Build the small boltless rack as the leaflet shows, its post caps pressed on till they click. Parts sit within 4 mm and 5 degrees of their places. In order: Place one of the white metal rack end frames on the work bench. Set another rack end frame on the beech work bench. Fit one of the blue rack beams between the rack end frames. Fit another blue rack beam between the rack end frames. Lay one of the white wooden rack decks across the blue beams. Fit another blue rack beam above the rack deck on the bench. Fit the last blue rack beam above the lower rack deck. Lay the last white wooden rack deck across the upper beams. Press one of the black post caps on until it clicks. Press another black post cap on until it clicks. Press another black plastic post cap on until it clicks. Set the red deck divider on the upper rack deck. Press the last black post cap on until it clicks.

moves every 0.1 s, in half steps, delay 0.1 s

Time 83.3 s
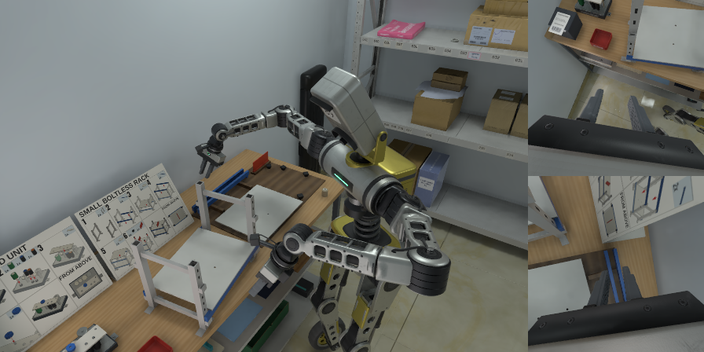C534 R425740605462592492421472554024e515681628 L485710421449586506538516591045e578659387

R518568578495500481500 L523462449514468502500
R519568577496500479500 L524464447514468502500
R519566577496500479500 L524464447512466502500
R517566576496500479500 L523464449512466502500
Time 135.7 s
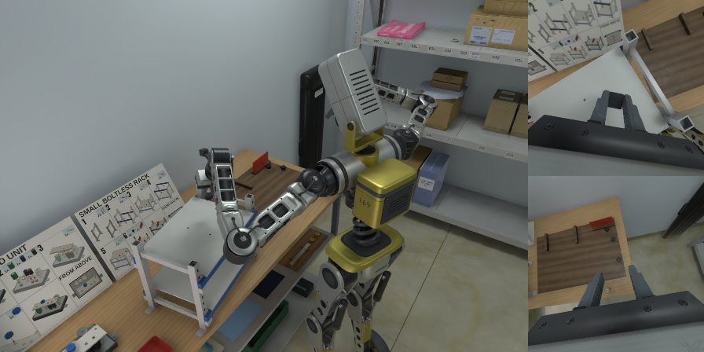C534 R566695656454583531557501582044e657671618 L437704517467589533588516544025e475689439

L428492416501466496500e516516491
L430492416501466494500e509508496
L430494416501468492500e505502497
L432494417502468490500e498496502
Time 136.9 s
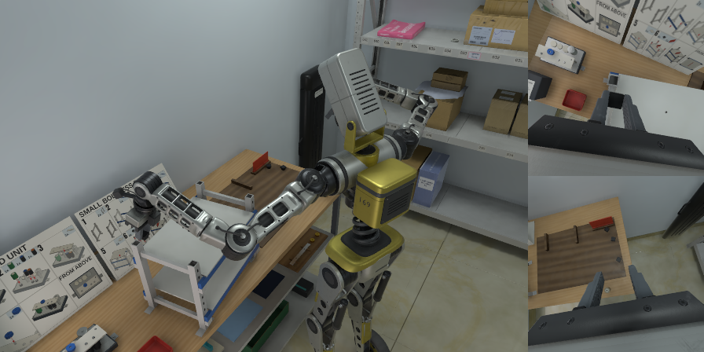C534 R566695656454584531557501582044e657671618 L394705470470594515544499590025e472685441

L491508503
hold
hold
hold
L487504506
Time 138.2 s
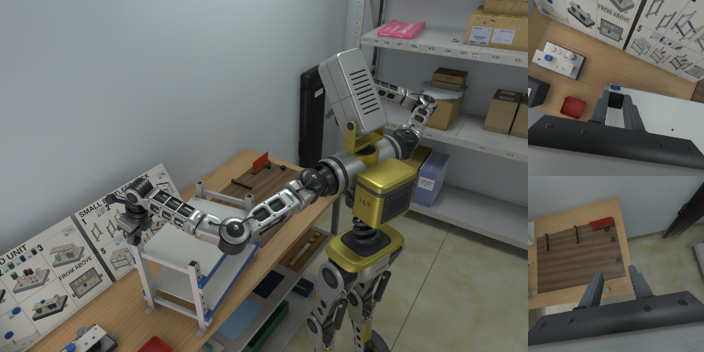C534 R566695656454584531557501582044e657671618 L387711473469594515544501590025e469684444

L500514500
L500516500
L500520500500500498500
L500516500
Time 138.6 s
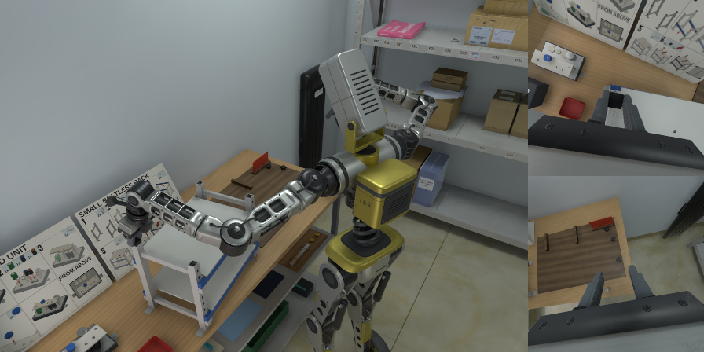C534 R567695656454583531557501582044e657671618 L387712473468594515544501590025e469684444

L500510500
L500504500
L500498500
hold
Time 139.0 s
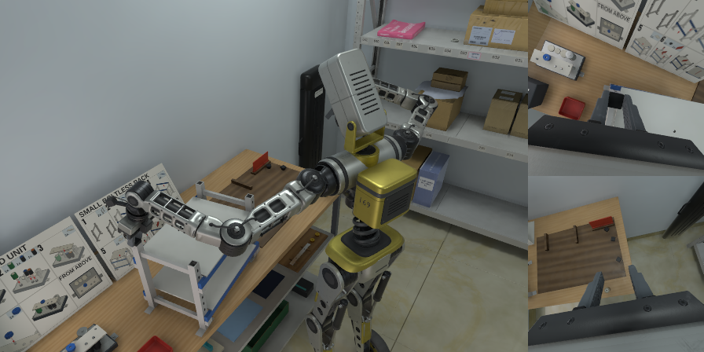C534 R566695656454584531557501582044e657671618 L387712473469594515544500590025e469684444

hold
hold
L500496500
R496514501500504500500 L500496500500500500515
R489536504500510500500
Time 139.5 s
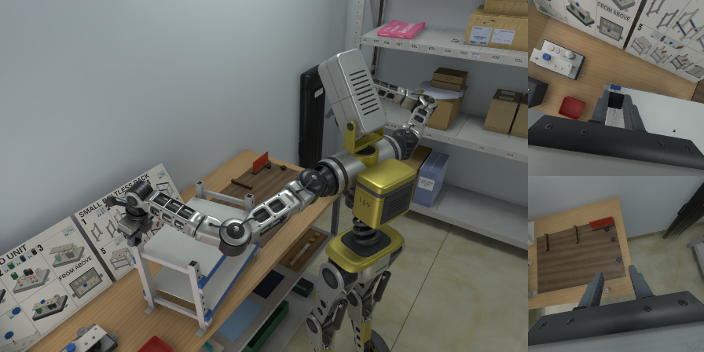C534 R566696656455584531558501582044e657672618 L387711473469594515544500590040e469684444

R482560507498516500500 L504486499
R476580508498522498500 L511462494
R474592508498524498500 L525450507500504500500
R472594507498526500500 L538454535500508502500
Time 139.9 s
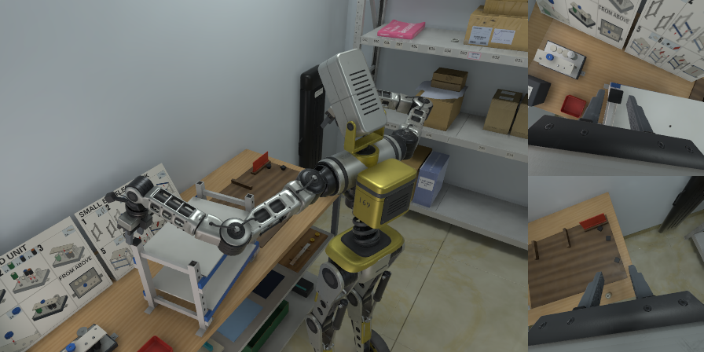C534 R560715658462585537571501570044e652675621 L391703474469594516546500589040e469684444

R472592509500526500497 L546468561501514504500
R472592509500526498500e456520519 L548484582503518507500e502512498
R472592507498526498500 L549494592505520507503
R472592509498526500500 L550496596505522505500
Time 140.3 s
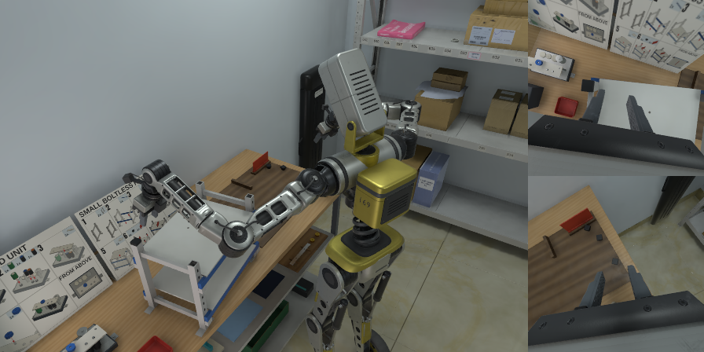C534 R555733660470585543582501557041e643680625 L401699489467592521556501583043e470686443

R474594510498526500500 L552496597503522505500
R474594508500526498500 L552496597503522505500
R474594508500526498500 L552496597505522505500
R474592508498526498500e438542503 L552496595505522505500
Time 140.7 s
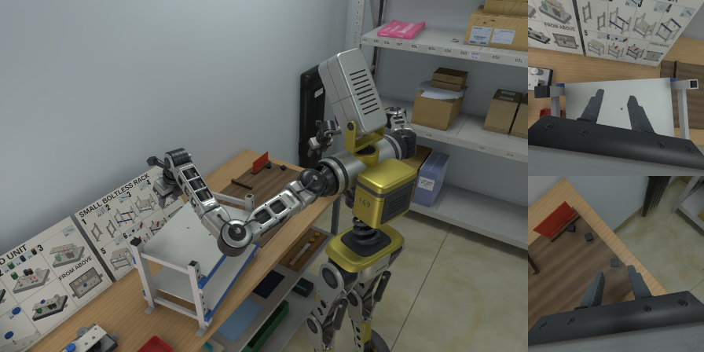C534 R549754662480586547592500539041e630690628 L412698510467590529568502573043e469684444

R477582506498522500500e443536500 L552494595505522505500
R481564505500518500500e452530497 L550496596505522505500
R487542502500512500500 L552496595504524503500
R494518501 L554494595504524501500
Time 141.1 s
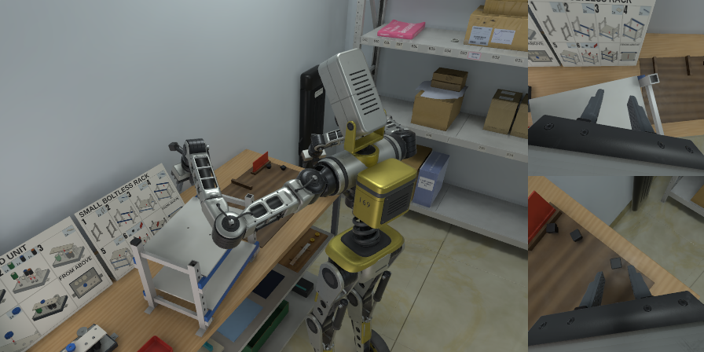C534 R545768663487586549597500526041e619697628 L424697531469588537580502560043e464680450

L554494595506524501500
R500498500500500500500 L554494595506524501500
L552494595504524501500
R500500500 L552494595504524501500e476466557
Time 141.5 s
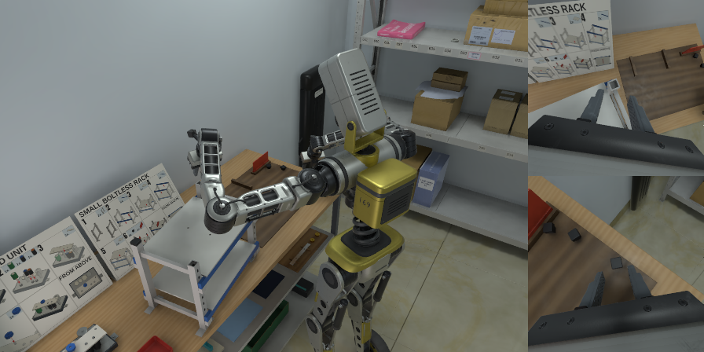C534 R545769663487586549597500525041e619697627 L436696552476586545589501545043e458674461

L552496595506522499500
L552494593506522499500
L548496582504522501500
L539496566504518501500
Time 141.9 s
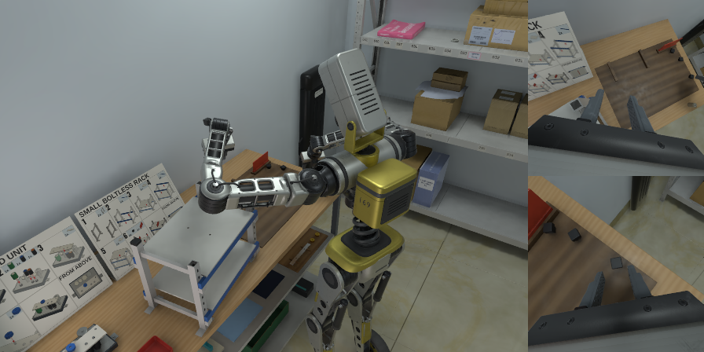C534 R545769663487586549597500525041e619697627 L447695572484585551596500529043e454667474

L525496541504510501500
L509498516502504500500
hold
hold
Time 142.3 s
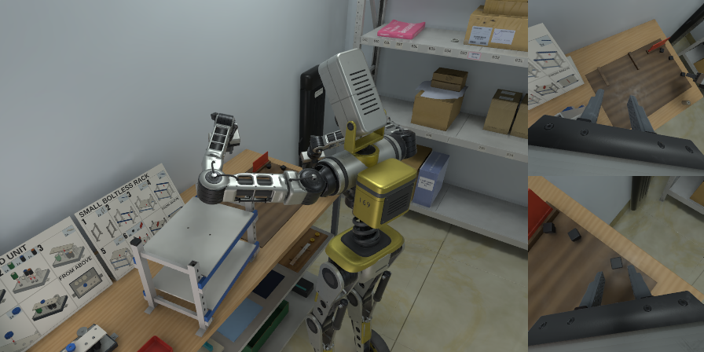C534 R545769663487586549597500525041e619697627 L451695578487584553597500524043e453666479

L500500500
R499510506
R497526516
R494540521
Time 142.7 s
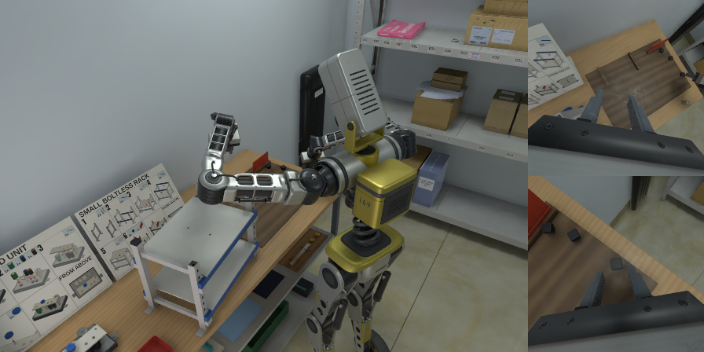C534 R544773665487587548597500525041e618698627 L451695578487584553597500524043e453666479

R494544521
R494540521500500500500
R494536521
R495526515
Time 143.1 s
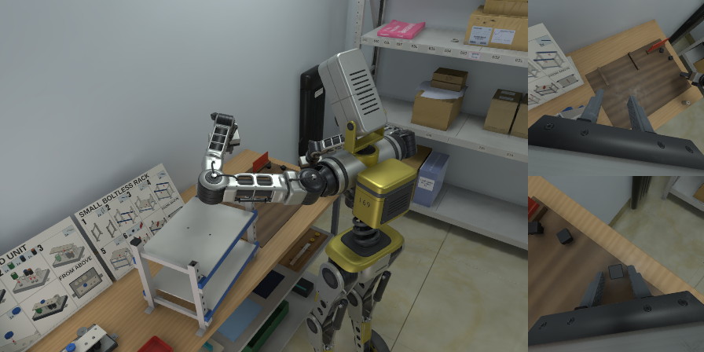C534 R543781670488587548597500525041e613703626 L451695578487584553597500524043e453666479

R499514506
hold
hold
R500500502500500500460
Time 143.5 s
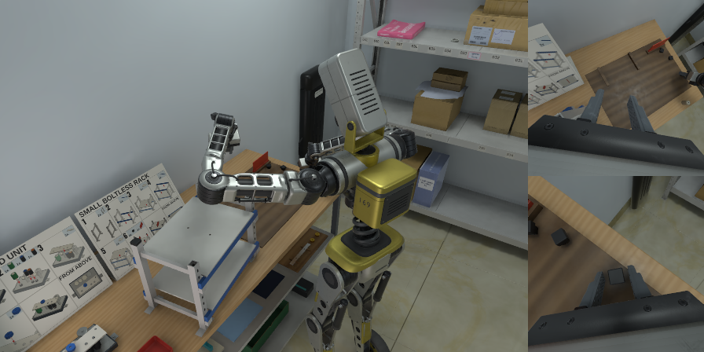C534 R543782670487587548597500525041e613704625 L451695578487584553597500524043e453666479

R500500502
hold
hold
R500496500
R500484500
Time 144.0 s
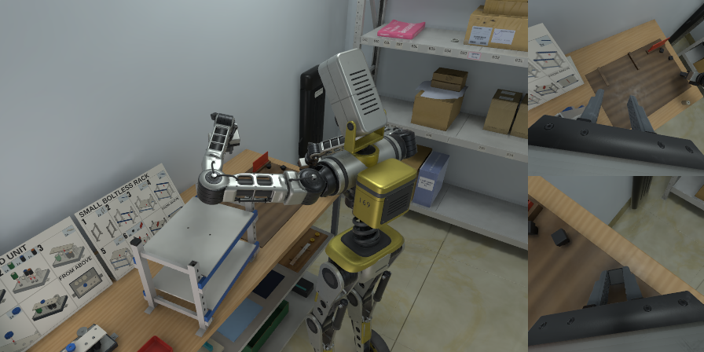C534 R543782670487587548597500525025e612704625 L451695578487584553597500524043e453666479

R500468500
R500452500
R500444500
R500450500
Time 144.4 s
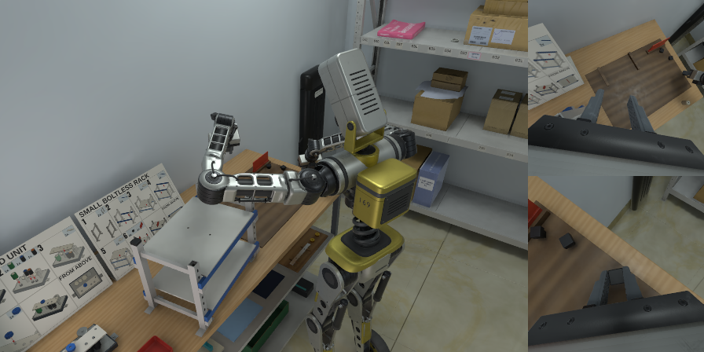C534 R543774670487587548597500525025e615699627 L451695578487584553597500524043e453666479

R500462500
R500480500
R500494500
hold
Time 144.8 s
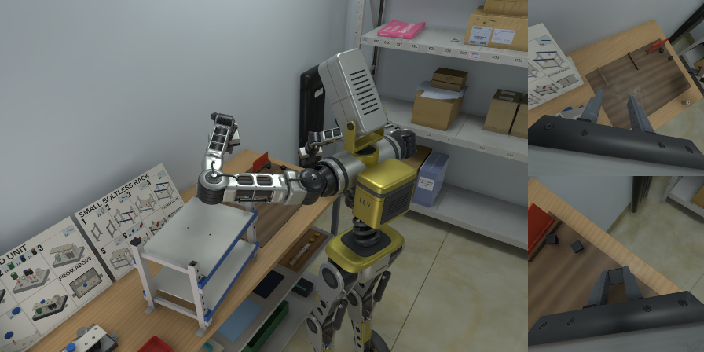C534 R543767670487587548597500525025e616697627 L451695578487584553597500524043e453666479

hold
B500500503
B500500511
B500500523
R498500500 L498500498 B500500535
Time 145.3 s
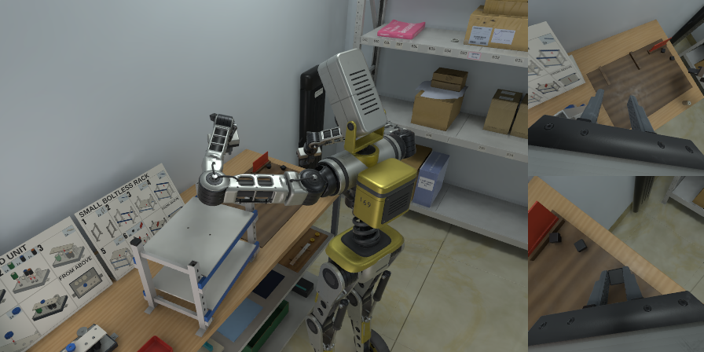C534 R537767669486587548596500529025e613697629 L449695573485584552596500528043e454666474

R496498497 B500500546
L498500498 B500500556
B500500564
R498500500 L500500498 B500500569
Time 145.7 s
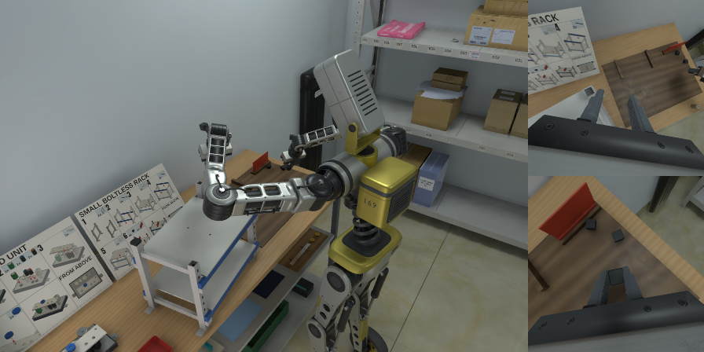C534 R512767660478587545590500544025e593697633 L440695551476584549590500543043e463666454

B500500573
B500500575
B500500576
B500500574
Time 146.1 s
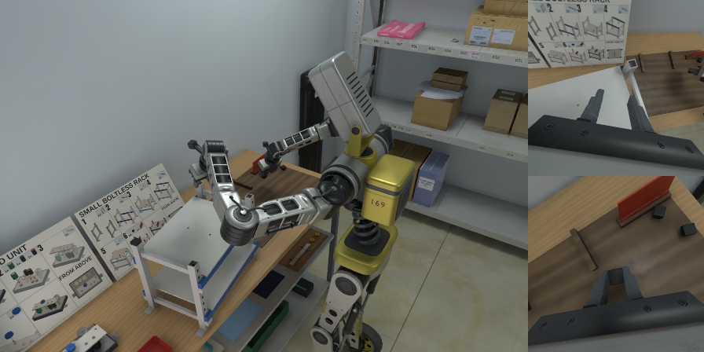C534 R480767641468587539577500563025e565697633 L436695518466584542578500563043e479666429

B500500569
L500500500 B500500563
B500500556
B500500547
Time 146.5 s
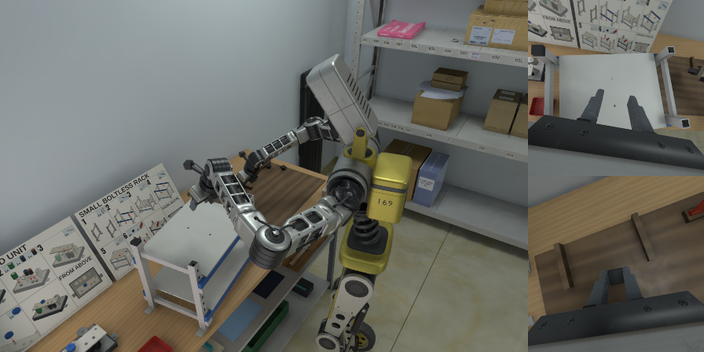C534 R457767619462587532563500577025e542697628 L438695490458584535564500577043e498666411

L500500502 B500500536
R502500502 B500500524
B500500512
R501500504 L499500504
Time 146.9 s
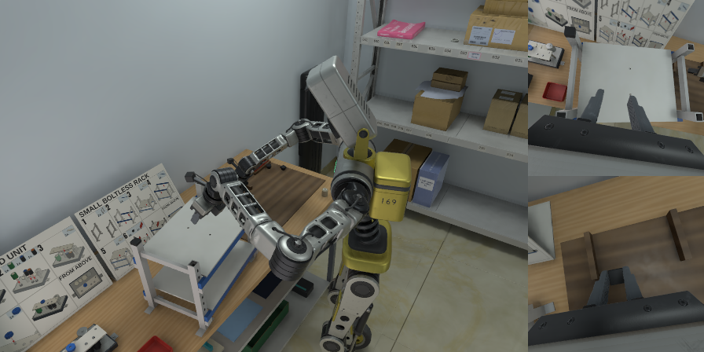C534 R449767609459587529557500582025e533697625 L440695479456584531558500582043e506666405

hold
hold
hold
R501496496
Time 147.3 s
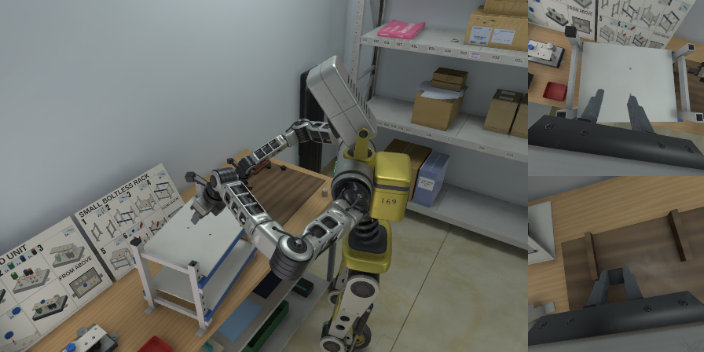C534 R449767610459587528557500582025e533697625 L440695479456584531558500582043e506666406

R508482479496496501500
R515462460489492502500
R523446441486490501500
R527436428483488503500
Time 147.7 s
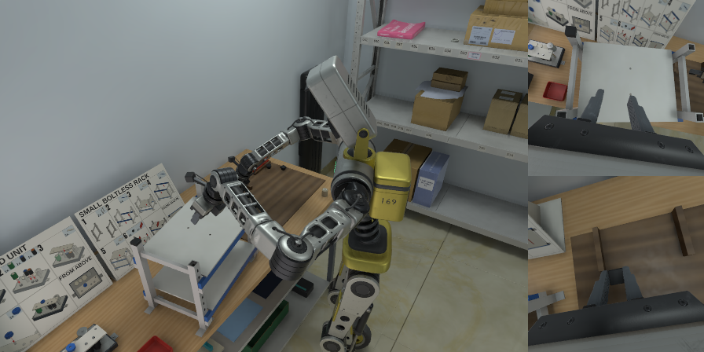C534 R452760601456588520553506585025e536695628 L440695479456584531558500582043e506666406

R530430424481486503500
R530430422481486503500
R530430422481486503500
R530430422483488503500e499474504
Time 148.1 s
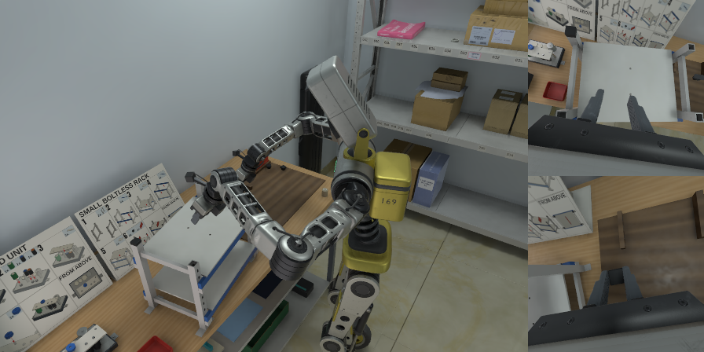C534 R460742582452588502542521588025e538690631 L440695479456584531558500582043e506666406

R530430424486490501500
R530430424490490500500
R531430426498494500500
R531430428502498498500
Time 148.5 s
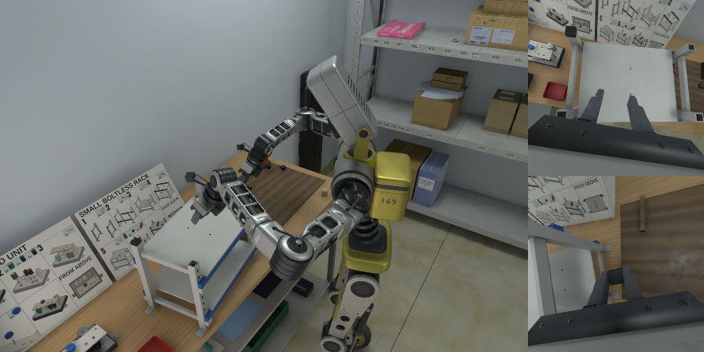C534 R466729568452587495537526589025e535684629 L440695479456584531558500582043e506666406

R531432428507500497500
R531432428509500497500
R533434429511502496500e449448444
R533434429511502496500e451442434
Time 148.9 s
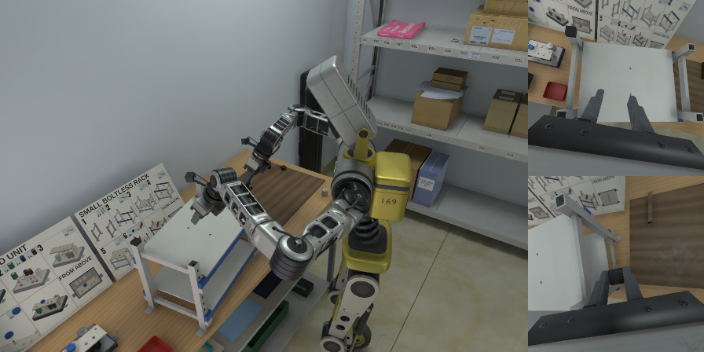C534 R473714552454589500538520590025e524675619 L440695479456584531558500582043e506666406

R531434428511502498500
R533440427513502498500
R537458419518504499500e469416401
R534478421522508500500e481402389
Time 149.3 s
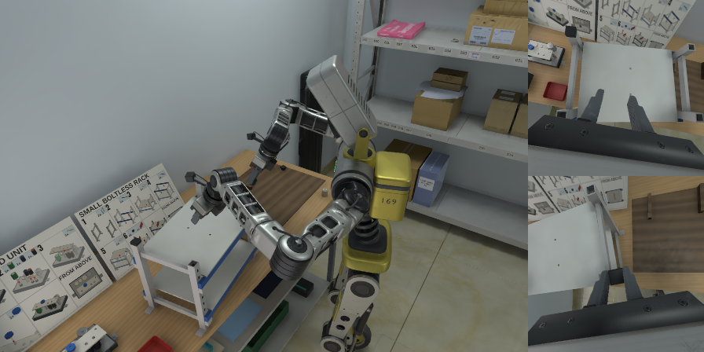C534 R480701535455589511540509591025e515660600 L440695480456584531558500582043e506666406

R516506446518508501500e489444415
R496530475512504500500
R489526494
R494510499
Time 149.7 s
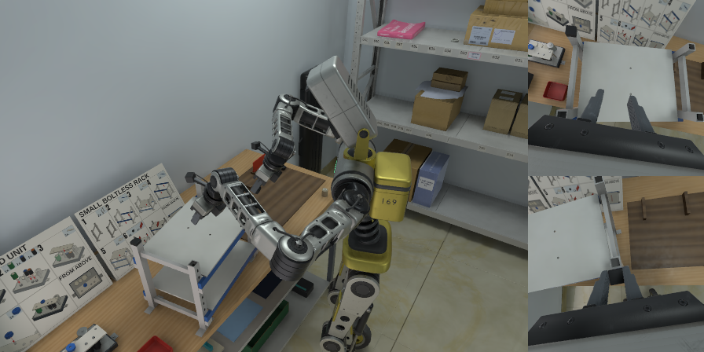C534 R481704527455587522544500590025e512654587 L440695479456584531558500582043e506666406

hold
hold
hold
R486506508
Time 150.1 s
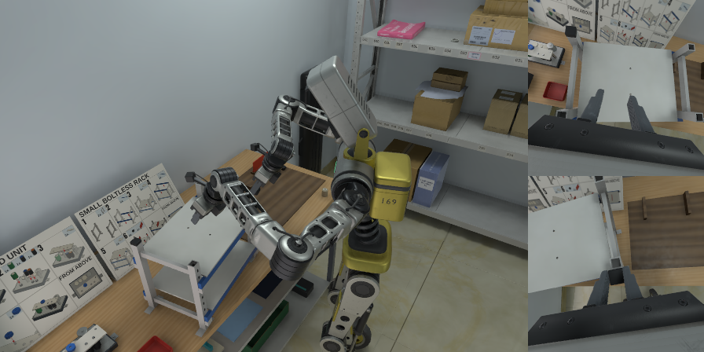C534 R481705527455587522544500590025e512654587 L440695479456584531558500582043e506666406

R473510513502500502500
R471512513
R476512510
R486514508
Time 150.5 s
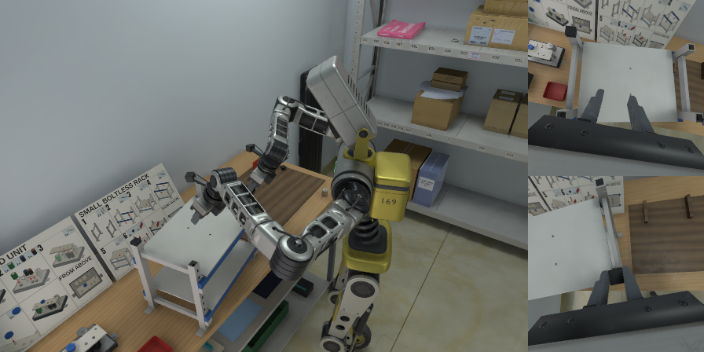C534 R476707530455586522544500590025e512656589 L440695479456584531558500582043e506666406

R495516503
R500514500
R500514498
R500516498
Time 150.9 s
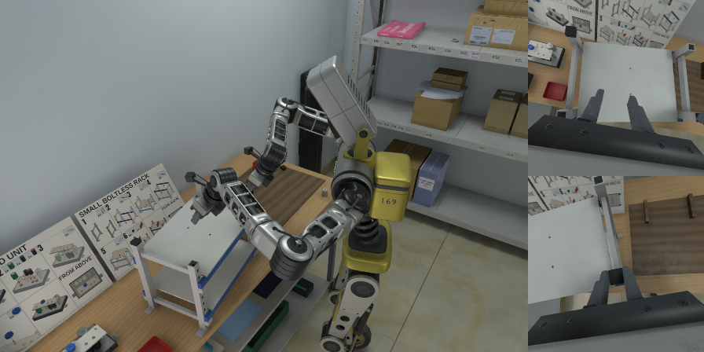C534 R475710530454586522544500590025e512657589 L440695479456584531558500582043e506666406

R502516500
R502516500
R502520500
R500514500
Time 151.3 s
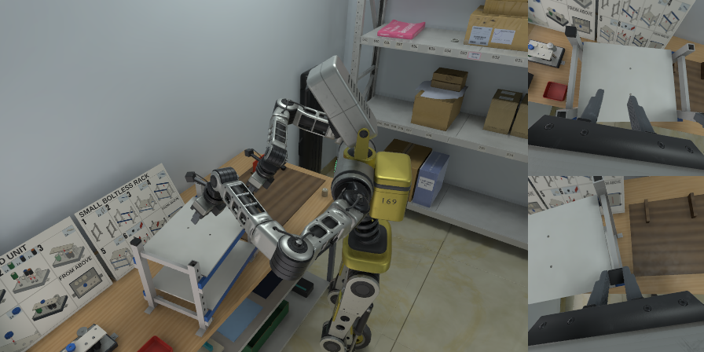C534 R475711530454586522544500590025e511658589 L440695479456584531558500582043e506666406

R500508500
R500502500
R500498500
R500496500
hold
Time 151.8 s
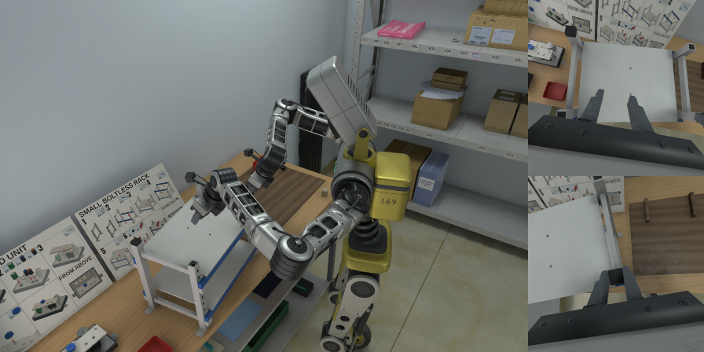C534 R475711530455586522544500590025e512658589 L440695479456584531558500582043e506666406

hold
R500500500
hold
hold
hold
R500500500500500500515
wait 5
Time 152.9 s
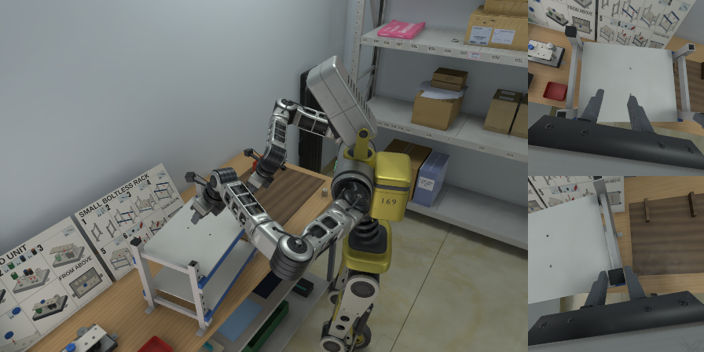C534 R475711530455586522544500590040e512658589 L440695479456584531558500582043e506666406

R504490499
R516468493
R527452499500502500500
R528452525502504500500
